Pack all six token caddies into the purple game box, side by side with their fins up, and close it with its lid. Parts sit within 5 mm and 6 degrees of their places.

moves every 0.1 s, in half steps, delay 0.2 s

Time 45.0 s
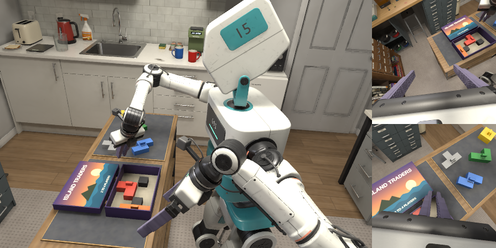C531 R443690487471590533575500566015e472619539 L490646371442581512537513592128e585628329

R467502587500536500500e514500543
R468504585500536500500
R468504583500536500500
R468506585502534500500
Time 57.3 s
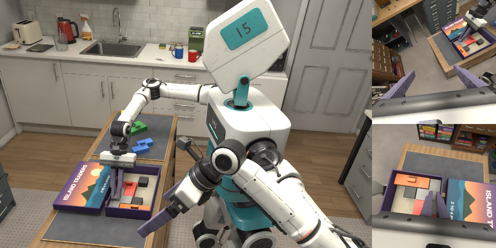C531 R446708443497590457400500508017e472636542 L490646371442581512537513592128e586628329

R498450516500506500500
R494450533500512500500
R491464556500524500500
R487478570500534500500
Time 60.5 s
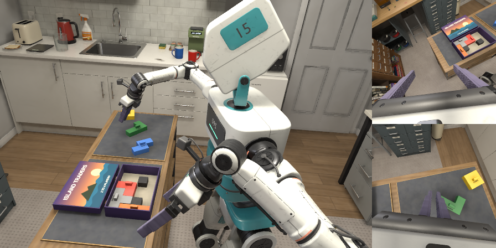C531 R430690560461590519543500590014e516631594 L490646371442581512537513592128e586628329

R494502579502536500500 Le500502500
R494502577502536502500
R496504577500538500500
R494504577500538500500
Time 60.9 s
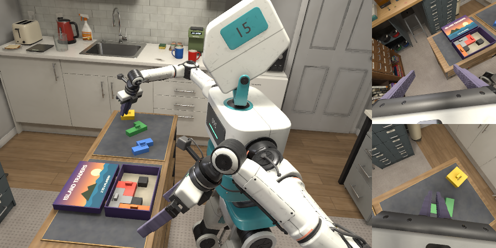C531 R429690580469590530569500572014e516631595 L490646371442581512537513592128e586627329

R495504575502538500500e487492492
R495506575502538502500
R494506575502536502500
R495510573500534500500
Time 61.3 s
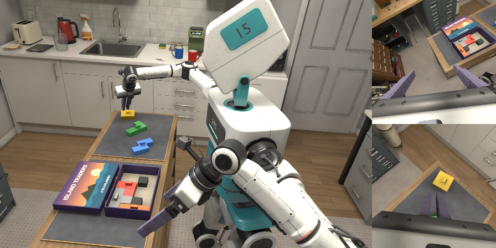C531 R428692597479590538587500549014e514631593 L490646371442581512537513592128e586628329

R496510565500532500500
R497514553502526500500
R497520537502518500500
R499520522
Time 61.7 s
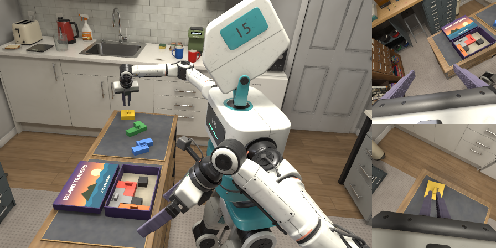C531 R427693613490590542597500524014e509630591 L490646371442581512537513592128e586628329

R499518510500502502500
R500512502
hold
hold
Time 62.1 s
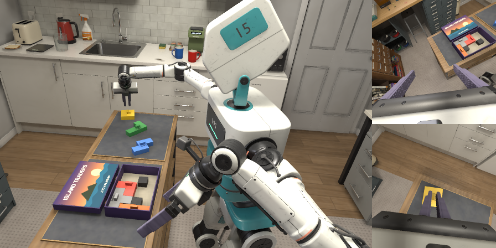C531 R427698618493590543599500516014e506631589 L490646371442581512537513592128e586628329

R500500500
hold
R500504500500500500514
R498512498
R498524496
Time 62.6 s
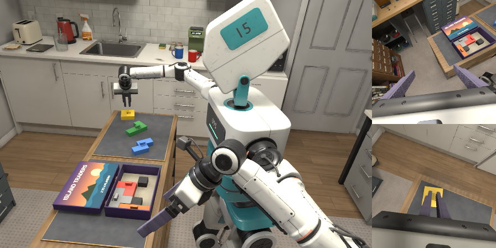C531 R427698618493590543599500516014e506632590 L490646371442581512537513592128e586628329

R500534498
R500538500
R500534500
R500524500
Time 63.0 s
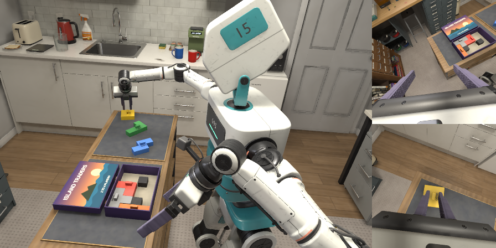C531 R426704618493590543599500516028e506633589 L490646371442581512537513592128e586628329

R500514500
R500506500
hold
hold
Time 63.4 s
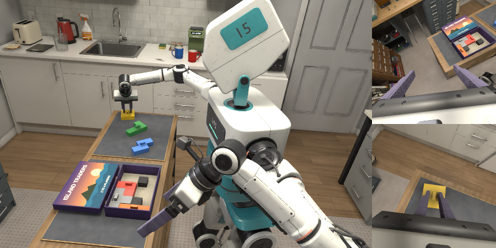C531 R426709618493590543599500516028e505634589 L490646371442581512537513592128e586628329

R500500500500500500472
hold
hold
hold
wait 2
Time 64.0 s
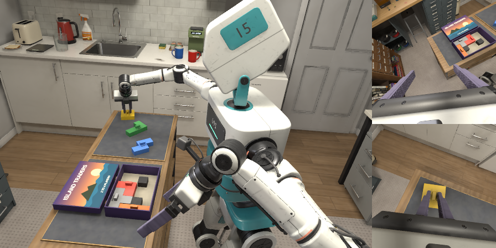C531 R426709618493590543599500516012e505634589 L490646371442581512537513592128e586628329

hold
R500486500
R500468500
R499446496
R503434490500498500500e508478503
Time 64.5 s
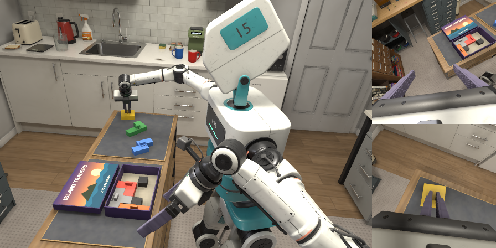C531 R426708618493590543599500516011e505634589 L490646371442581512537513592128e586628329

R505440473502488500500
R506454455502476500500
R509468444500468498500
R509476442498464498500
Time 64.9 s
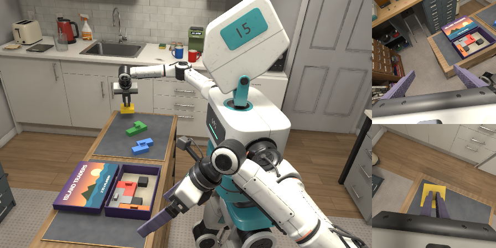C531 R427696615491590543598500520011e508630590 L490646371442581512537513592128e586628329

R507482443498464500500
R507484441500464500500
R509486440500462500500
R509488440500462498500
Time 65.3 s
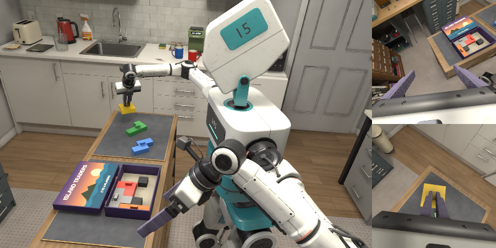C531 R428690604482590540591500541011e515631594 L490646371442581512537513592128e586628329

R508490438498464498500
R508492438498464500500
R510492438500464500500
R510492438500464500500
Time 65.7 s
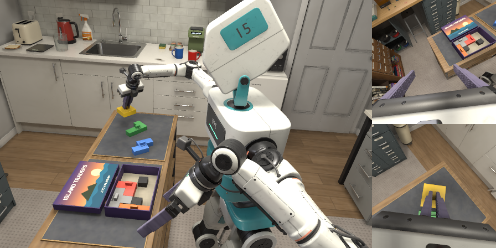C531 R430687589470590532573500568011e519631596 L490646371442581512537513592128e586628329

R510494438500462500500
R510494436500462498500
R510494436500464498500
R510496436498464500500
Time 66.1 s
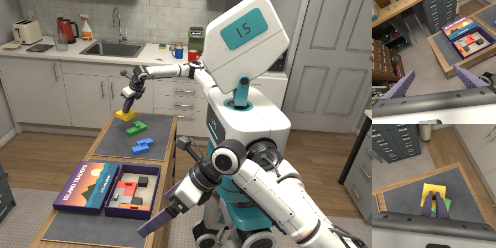C531 R432685575462590523551500586011e523632597 L490646371442581512537513592128e586628329

R512496438498462500500
R512496438500462500500
R512496436500464500500
R512496436500464500500
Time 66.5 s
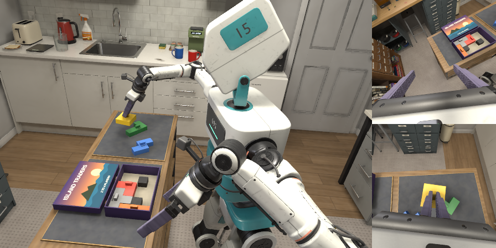C531 R434684562458590511525500597011e524632597 L490646371442581512537513592128e586628329

R512496436498462498500
R512498438498462498500
R512498438500464500500
R514498436500464500500
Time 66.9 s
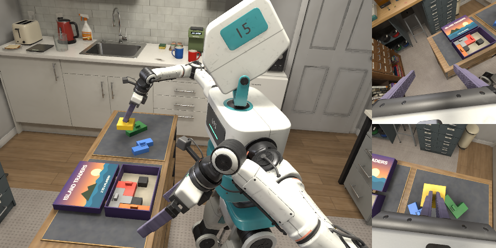C531 R437684547457590499497500600011e523632597 L490646371442581512537513592128e586628329

R516498435500462500500
R514500438500462500500e485490492
R514500436498464500500e481488492 Le500500502
R514498436498464500500e479490491
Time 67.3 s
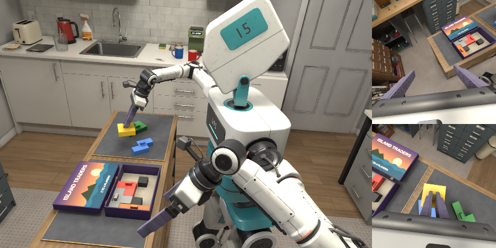C531 R440683534459590487469499595011e520631596 L490646371442581512537513592128e586628329

R516500437500462500500
R516500437500462500500
R516500437500464500500
R516502437500464500500
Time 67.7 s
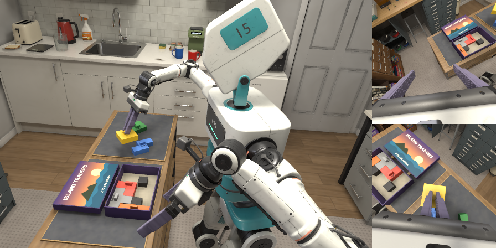C531 R443683520464590476444500583011e515629594 L490646371442581512537513592128e586628329

R516504439498462500500
R516502439498462500500
R516502439500464500500e465488476
R516504437500464500500e460484469
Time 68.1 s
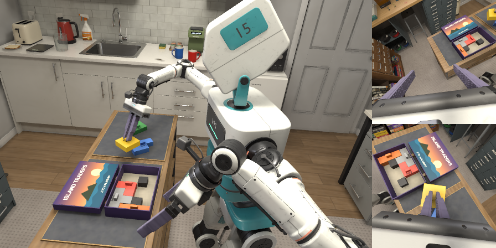C531 R446684507471590468425500566011e508628590 L490646371442581512537513592128e586628329

R516504439500464500500e459490467
R517506441500464500500
R517510441498464500500
R517510441498464500500
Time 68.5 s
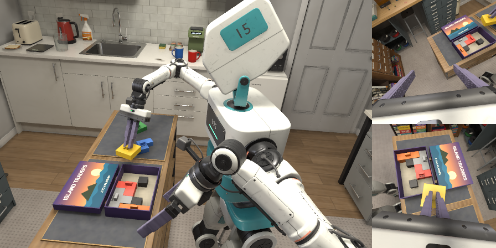C531 R450685492483590461408500540011e499626584 L490646371442581512537513592128e585628329

R515516448500468500500
R513520458500474500500
R507528475500486500500
R501530492
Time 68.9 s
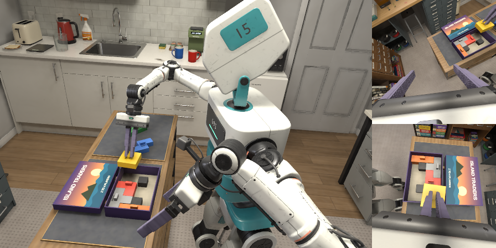C531 R453687480494590457401500514011e490626576 L490646371442581512537513592128e585628329

R502526500
R500514502
R500506500
R500502500
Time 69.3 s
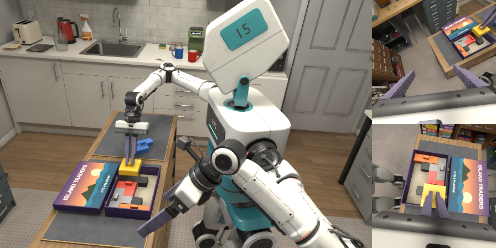C531 R454693476496590457400500508011e488628574 L490646371442581512537513592128e585628329

hold
hold
R498500500
R496502501
R496504499
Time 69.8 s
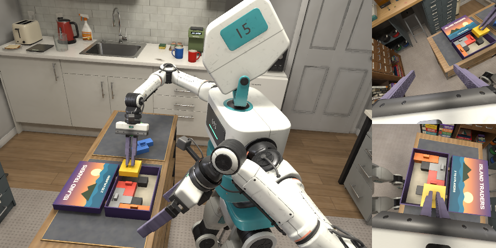C531 R454694476496590457400500508011e488629574 L490646371442581512537513592128e585628329

R498504498
R500506500
R500510500
R500510502
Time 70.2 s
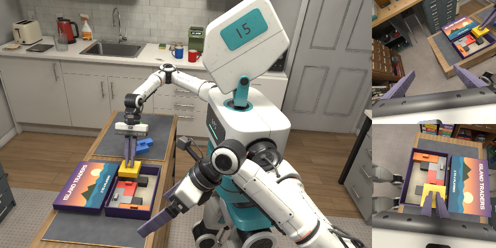C531 R454695476496590457400500508011e488629573 L490646371442581512537513592128e585628329

R498510502
R498510502
R496510502
R497510504
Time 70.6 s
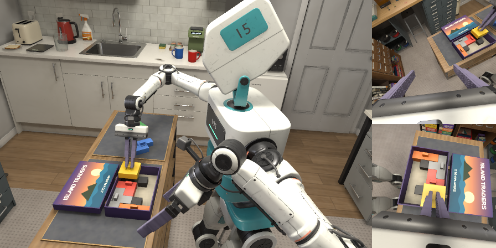C531 R454698477496590457400500508011e488630573 L490646371442581512537513592128e585628329

R498510502
R500510500
R500510500
R500510500
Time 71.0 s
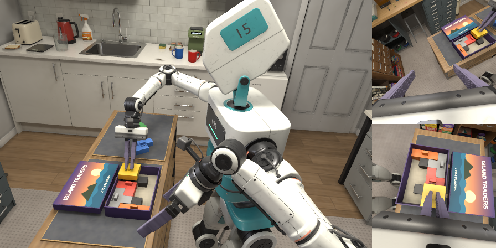C531 R453700477496590457400500508011e488631574 L490646371442581512537513592128e585628329

R500510500
R500510500
R500510500
R500510500e500496500
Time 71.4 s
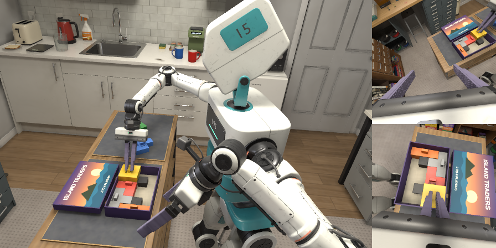C531 R453702477496590457400500508011e488632573 L490646371442581512537513592128e585628329

R500510500
R500510500
R500510500
R500510500
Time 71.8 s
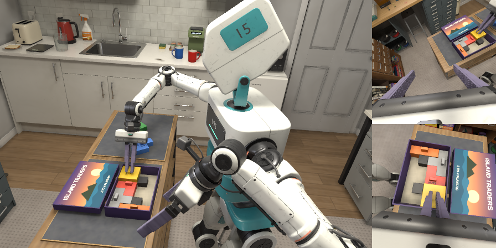C531 R453705477496590457400500508011e487632573 L490646371442581512537513592128e585628329

R500510500
R500510500
R500510500
R500508500
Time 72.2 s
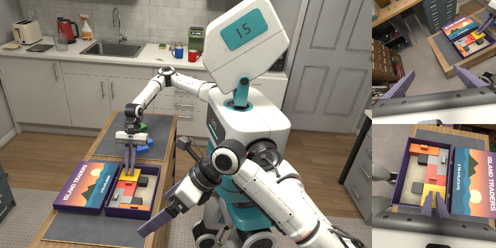C531 R453707477496590457400500508011e487633573 L490646371442581512537513592128e585628329

R500504500
hold
hold
R500504500500500500517
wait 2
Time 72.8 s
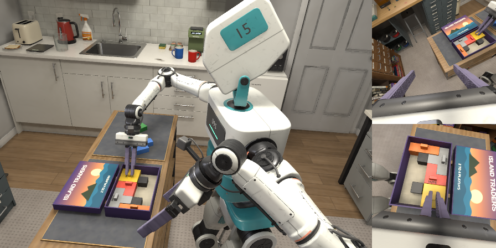C531 R453708477496590457400500508011e487633573 L490646371442581512537513592128e585628329

hold
R502502500
hold
R502496500
R502482500
R498464502
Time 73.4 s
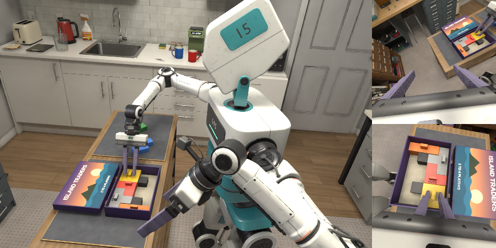C531 R453708477496590457400500508028e487633573 L490646371442581512537513592128e585628329

R498448512
R498442531500506500500
R496450561500514500500
R493464588500520500500
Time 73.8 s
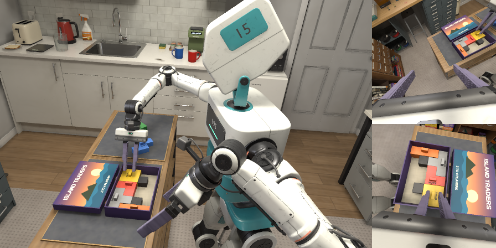C531 R453701478496590457400500508028e488631574 L490646371442581512537513592128e585628329

R493476600502520500500
R493482602502520498500
R493488602502522498500
R493492602502522500500
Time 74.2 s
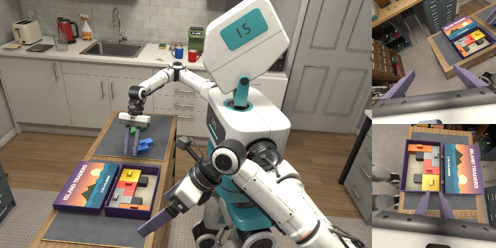C531 R452693495490590458402499521028e501630586 L490646371442581512537513592128e585628329

R493494602502522500500
R491498604502522500500
R491500604502522500500
R493502604502520500500
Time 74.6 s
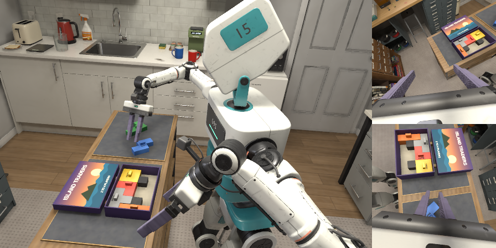C531 R451690518484590460407500537028e517632595 L490646371442581512537513592128e585628329

R493504602502520498500
R493506602502522498500
R493510604502522500500
R493514604502522500500e539512505 Le500500498
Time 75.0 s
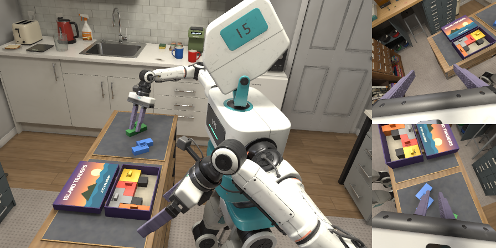C531 R449691540479591464414500551028e530634599 L490646371442581512537513592128e585628329

R493518602502522500500e533512504
R492524596502520500500e527506503
R494536581502518500500e518504502
R495542559502514500500e510502501
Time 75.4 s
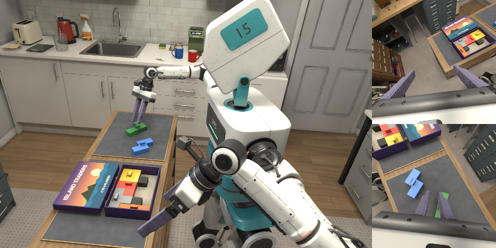C531 R448693560474591468423500563028e539636601 L490646371442581512537513592128e585628329

R498546531e504502499
R499546508
R500538500
R502528500
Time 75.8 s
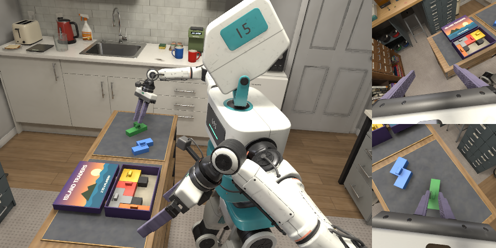C531 R447702576471591472431500572028e542636601 L490646371442581512537513592128e585628329

R500516500
R500510498
hold
R500500500
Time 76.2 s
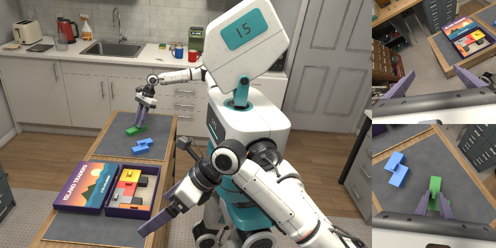C531 R447709576471592472431500572028e541636601 L490646371442581512537513592128e586628329

hold
hold
R500500500500502500472
hold
R500500500500500500500
